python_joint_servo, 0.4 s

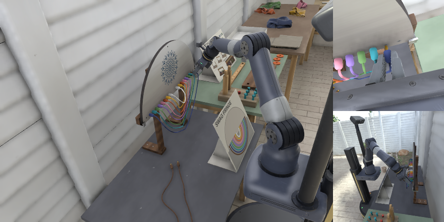R joints 43 46 57 30 54 -55, 605 -380 342, 59 0 -81, -1 -100 -1, 13. Torso joints 511. Base. Camera 28 868 1040, 45 -69 -57, -87 -48 -10
arm.servo_j([0.744, 0.795, 0.987, 0.523, 0.935, -0.959])
arm.gripper.move(0.013)
torso.move(0.511)
base.move(0.000, 0.000, 0.000)

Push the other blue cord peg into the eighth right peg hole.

arm.servo_j([0.738, 0.810, 0.962, 0.517, 0.941, -0.946])
arm.gripper.move(0.000)
